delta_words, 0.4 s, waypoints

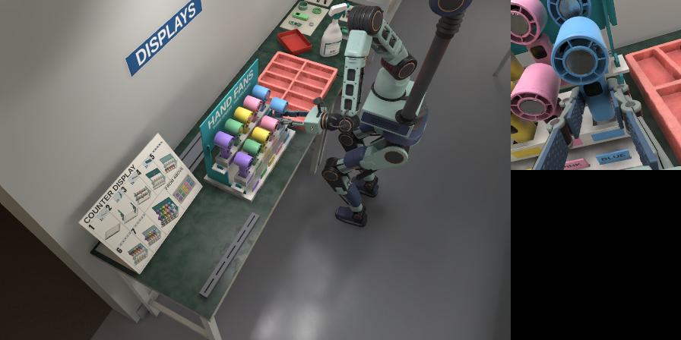R 107 1123 1076, -83 34 44, 47 1 88, 34. Base. Camera 1266, 0 81 59, 100 0 0

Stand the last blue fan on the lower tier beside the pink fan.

R left 3 down 27 near 1 tipaway 0 close 10 B500500500
